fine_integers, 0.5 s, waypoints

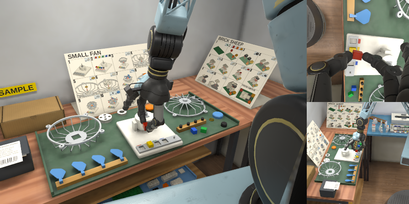R 595 35 138, 14 14 -98, 97 20 16, 20, tips 0 -24 176, 30 100 174, 0 20 178, -30 100 173. Camera -49 235 566, 84 -29 -46, -32 -95 1
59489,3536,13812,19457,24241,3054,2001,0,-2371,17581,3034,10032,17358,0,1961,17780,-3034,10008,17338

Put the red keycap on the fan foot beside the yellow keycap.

59048,5336,7641,17183,26196,3105,533,0,-1916,17427,3034,10081,17348,0,1271,17524,-3034,10016,17330
